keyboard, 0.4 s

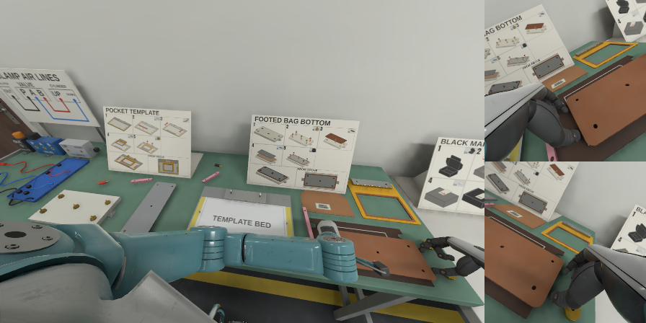R 563 537 176, -30 95 7, 15 -2 99, 24, tips 15 19 124, 15 74 125, 6 43 75. L 279 538 219, 30 95 -2, -15 2 -99, 25, tips 15 -19 125, 15 -74 125, 6 -44 74. Base. Head 28 41. Camera 554, 0 65 76, 100 0 0

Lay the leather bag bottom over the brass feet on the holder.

R> a9 w1 L> d8 s1 x1
